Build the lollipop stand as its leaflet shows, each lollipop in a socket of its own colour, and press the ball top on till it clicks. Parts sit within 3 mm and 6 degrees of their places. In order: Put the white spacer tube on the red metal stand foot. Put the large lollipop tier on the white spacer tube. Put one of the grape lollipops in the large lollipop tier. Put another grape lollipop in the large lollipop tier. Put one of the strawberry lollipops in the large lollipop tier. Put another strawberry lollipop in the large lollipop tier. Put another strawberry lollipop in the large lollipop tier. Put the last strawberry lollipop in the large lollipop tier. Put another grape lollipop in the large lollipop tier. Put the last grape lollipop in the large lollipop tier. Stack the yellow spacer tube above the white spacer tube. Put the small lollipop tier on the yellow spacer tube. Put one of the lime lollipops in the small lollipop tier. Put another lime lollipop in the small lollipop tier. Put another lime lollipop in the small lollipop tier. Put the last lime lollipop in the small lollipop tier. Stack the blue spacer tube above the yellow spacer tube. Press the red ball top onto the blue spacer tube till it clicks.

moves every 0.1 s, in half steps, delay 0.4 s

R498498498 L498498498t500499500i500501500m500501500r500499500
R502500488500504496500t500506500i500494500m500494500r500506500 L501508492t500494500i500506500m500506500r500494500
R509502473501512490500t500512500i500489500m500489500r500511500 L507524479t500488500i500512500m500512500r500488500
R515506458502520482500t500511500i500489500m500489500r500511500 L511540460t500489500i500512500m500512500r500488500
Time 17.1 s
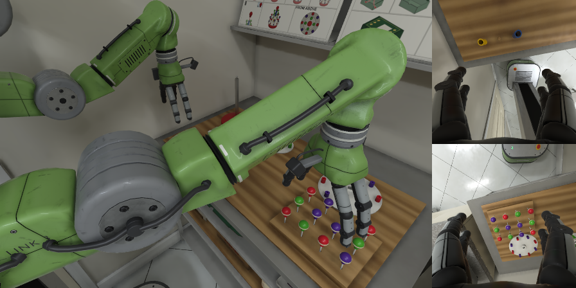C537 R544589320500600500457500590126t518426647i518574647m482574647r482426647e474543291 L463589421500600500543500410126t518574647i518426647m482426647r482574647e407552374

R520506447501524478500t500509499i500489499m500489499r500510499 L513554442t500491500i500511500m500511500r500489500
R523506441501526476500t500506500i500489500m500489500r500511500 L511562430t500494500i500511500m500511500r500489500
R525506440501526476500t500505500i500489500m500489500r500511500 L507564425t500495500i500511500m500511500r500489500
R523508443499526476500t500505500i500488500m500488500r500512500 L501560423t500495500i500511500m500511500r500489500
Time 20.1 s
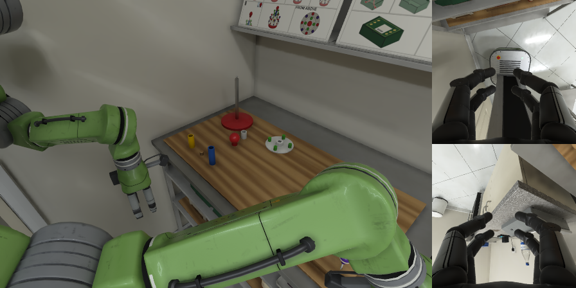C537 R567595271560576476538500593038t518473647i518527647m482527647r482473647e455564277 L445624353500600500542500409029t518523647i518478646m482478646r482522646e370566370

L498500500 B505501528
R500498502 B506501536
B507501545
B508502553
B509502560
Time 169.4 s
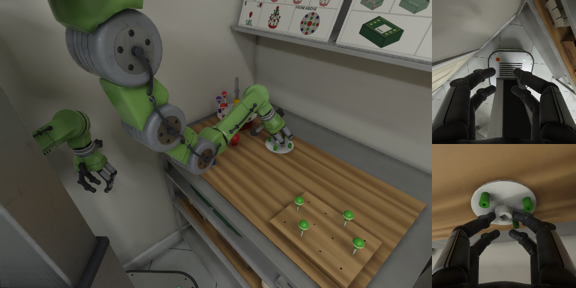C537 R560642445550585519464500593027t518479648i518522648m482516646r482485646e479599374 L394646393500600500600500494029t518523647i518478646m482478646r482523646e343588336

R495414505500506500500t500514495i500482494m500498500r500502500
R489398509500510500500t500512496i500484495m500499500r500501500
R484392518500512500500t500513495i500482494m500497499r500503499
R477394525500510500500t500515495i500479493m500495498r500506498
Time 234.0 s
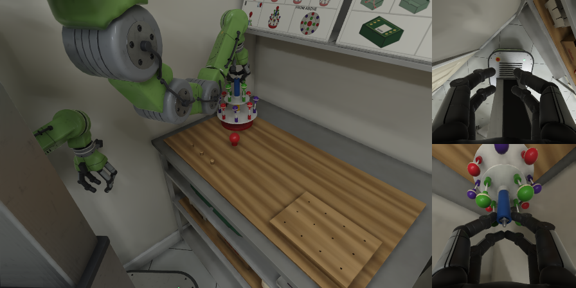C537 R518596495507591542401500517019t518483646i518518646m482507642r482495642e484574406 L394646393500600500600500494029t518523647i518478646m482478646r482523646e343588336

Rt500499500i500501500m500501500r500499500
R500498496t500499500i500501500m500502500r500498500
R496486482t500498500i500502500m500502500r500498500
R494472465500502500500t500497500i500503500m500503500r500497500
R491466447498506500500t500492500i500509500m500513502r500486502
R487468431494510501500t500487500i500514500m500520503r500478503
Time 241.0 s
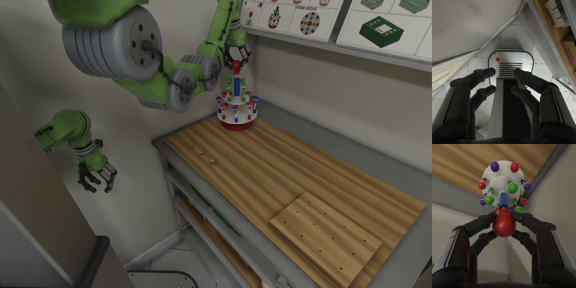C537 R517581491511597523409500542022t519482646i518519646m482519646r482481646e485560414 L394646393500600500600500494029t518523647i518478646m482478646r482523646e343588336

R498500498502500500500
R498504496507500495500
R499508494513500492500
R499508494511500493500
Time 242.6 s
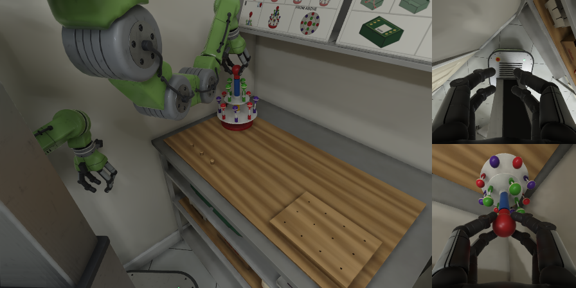C537 R517586491515594530409501542022t519482647i518519646m482520646r482481646e483567410 L394646393500600500600500494029t518523647i518478646m482478646r482522646e343588336

R498502496t499516493i500478491m500478491r500522490
R500506498502500498500m500477491
R500510498
R500514498t500516493i500477490m500477490r500522490
R500518498t500518491i500474488m500474488r500525488
R500522498t500520490i500471486m500471486r500528486
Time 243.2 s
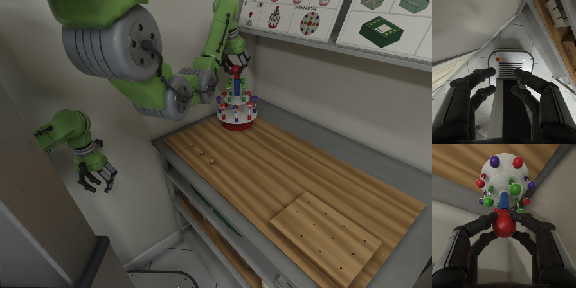C537 R517586491516594530409502542019t519483646i518518645m482519645r482483645e482567410 L394646393500600500600500494029t518523647i518478646m482478646r482523646e343588336

R500528498t499521490i500470485m500470485r500530485
R500532498
R500534498i500470485m500470485
R500538498
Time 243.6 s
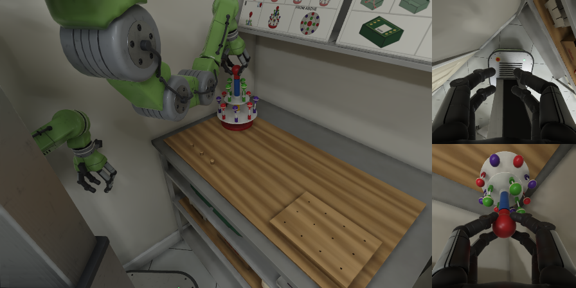C537 R517587491517593532409502542017t519484645i518517645m482518645r482483645e482568410 L393646393500600500600500494029t518523647i518478646m482478646r482522646e343588336

R502542500
R502544500
R502502502500500500500
hold
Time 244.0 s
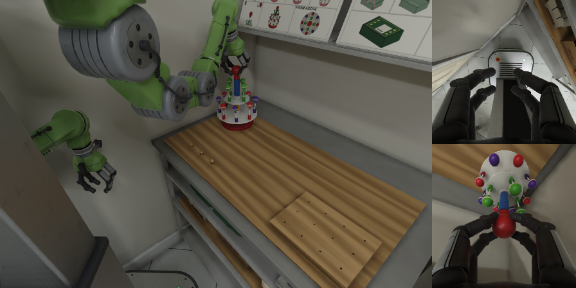C537 R517587491518593533409502542016t519485645i518517644m482518644r482483644e482569410 L393646393500600500600500494029t518523647i518478646m482478646r482523646e343588336

hold
hold
hold
hold
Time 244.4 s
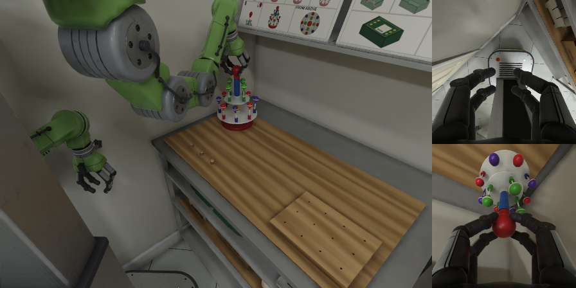C537 R517587491518593533409502542017t519484645i518517644m482517644r482483645e482569410 L393646393500600500600500494029t518523647i518478646m482478646r482522646e343589336

R502500502
R502496500
R502496500500500500500
hold
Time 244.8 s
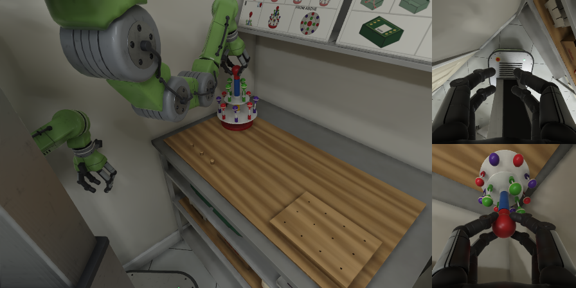C537 R517587491518593533409502542017t519484645i518517644m482517644r482483645e482569409 L393646393500600500600500494029t518523647i518478646m482478646r482523646e343588336

L500500498
hold
hold
R500498498500500500500
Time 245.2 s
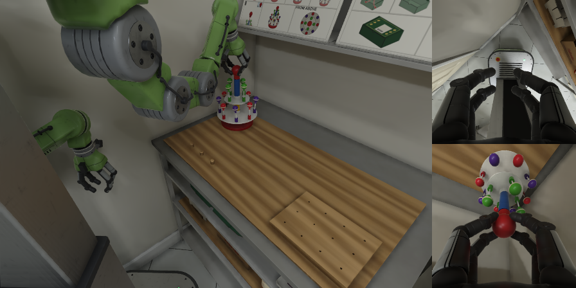C537 R517587491517593532409502542017t519484645i518517645m482517644r482483645e482569409 L394646393500600500600500494029t518523647i518478646m482478646r482523646e343588336

hold
hold
hold
hold
R500498498
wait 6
R500496500500498500500t499517492i500475488m500476489r500524489
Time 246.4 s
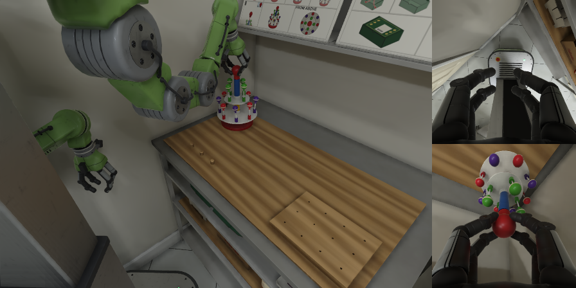C537 R517587491517593532409502542017t519484645i518517645m482517644r482483645e482569409 L394646393500600500600500494029t518523647i518478646m482478646r482522646e343588336

R502496500t500507498i500490497m500490497r500510497
Rt500499500i500500501m500501500r500500501
R502496500502500498500t500499500i500501500m500501500r500499500
Rt499498499i500501499m500501499r500499499
R500494500t499498499i500501499m500501499r500498499
R500476496500502500500t499494500i500504500m500504500r500495500
R495458491t499486501i500512501m500513501r500487501
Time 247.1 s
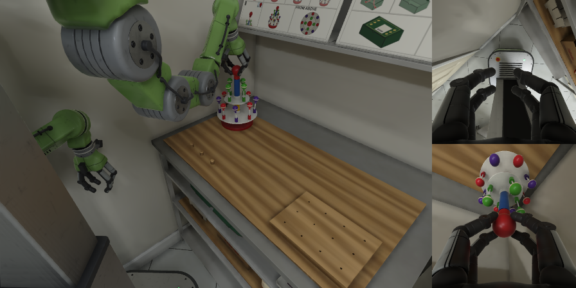C537 R517587491517593532409502541020t520483645i518519646m482519645r482482646e482569410 L394646393500600500600500494029t518523647i518478646m482478646r482522646e343588336

R489454475502500500500t499479501i500519501m500518502r500483502
R480466456t500485501i500515501m500513501
R471482429504500500500t500494501i500507501m500507501
R463498410506500501500i500501500
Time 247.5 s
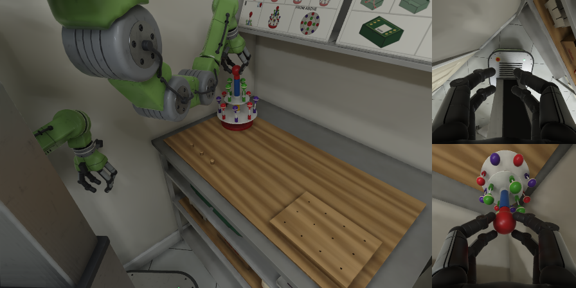C537 R517584491518593533409503542030t519478645i518524646m482522645r482478645e482568410 L394646393500600500600500494029t518523647i518478646m482478646r482523646e343588336

R460512404504500501500r500498500
R463516410502500500500
R471514429500500500500
R480512452500500502500
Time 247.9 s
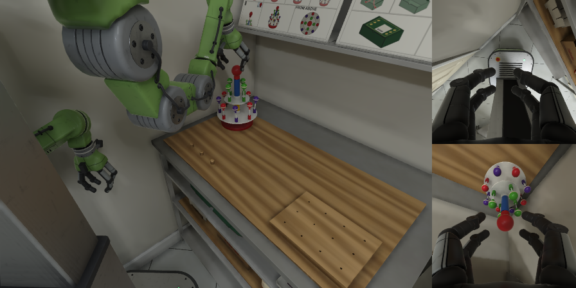C537 R512578480518592536409502542062t519461647i518539647m482537647r482463647e480569405 L394646393500600500600500494029t518523647i518478646m482478646r482523646e343588336

R491508475
hold
hold
hold
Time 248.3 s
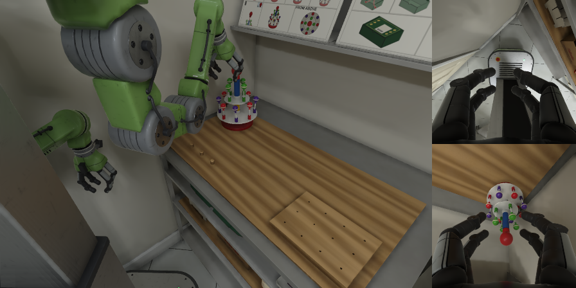C537 R505580463518590539409500542060t519462647i518538647m482538647r482462647e474578389 L394646393500600500600500494029t518523647i518478646m482478646r482522646e343588336

hold
hold
hold
hold
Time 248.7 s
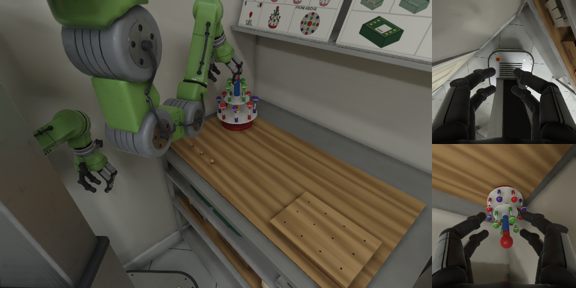C537 R505581461517591538409500542060t519462647i518538647m482538647r482462647e473579387 L394646393500600500600500494029t518523647i518478646m482478646r482522646e343588336

hold
hold
hold
hold
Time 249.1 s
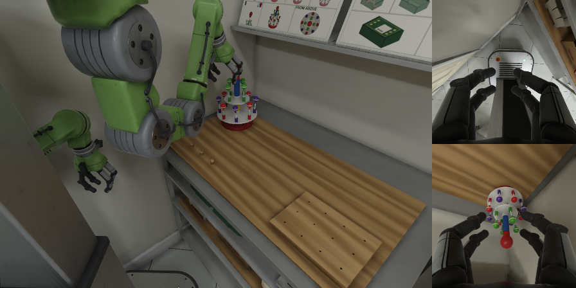C537 R505581461517591538409500542060t519462647i518538647m482538647r482462647e473579387 L394646393500600500600500494029t518523647i518478646m482478646r482523646e343588336

hold
hold
hold
hold
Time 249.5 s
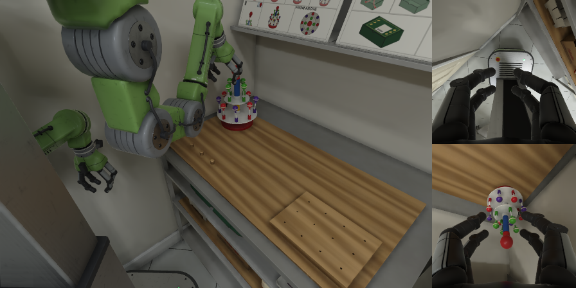C537 R505581461517591538409500542060t519462647i518538647m482538647r482462647e473579387 L394646393500600500600500494029t518523647i518478646m482478646r482523646e343588336

done
